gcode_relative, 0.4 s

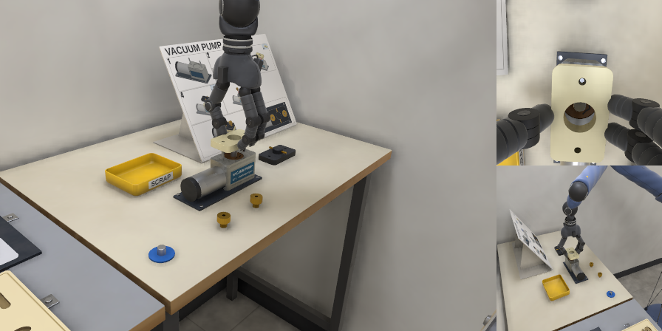R 794 -122 117, 1 0 -100, -96 -28 -1, 50, tips 0 -36 176, 15 36 178, -15 36 178. Base. Camera 71 351 444, 74 -53 -42, -56 -83 5

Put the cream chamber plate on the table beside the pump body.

G91 G1 X-0.4 Y0.3 Z13.3 A0.0 B0.0 C0.0 S35.0
